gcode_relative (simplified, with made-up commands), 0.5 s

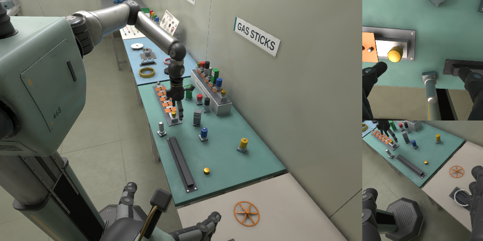R 422 -273 462, 25 77 -58, 91 -39 -13, 126, tips 0 -75 145, 23 74 147, 0 74 147, -23 74 147. L 398 411 123, 0 -1 -100, 35 -94 1, 102, tips 0 61 145, 23 -103 129, 0 -58 147, -23 -102 129. Base. Camera 450 -425 798, -3 75 -67, 100 4 0

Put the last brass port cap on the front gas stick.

T1 G91 G1 X0.3 Y-0.3 Z-0.1
T2 G91 G1 X43.6 Y-85.8 Z3.7 A0.0 B0.6 C45.3 S69.6
T2 M100 (thumb) 0.0 -10.0 0.7
T2 M100 (middle) 0.0 17.9 0.4
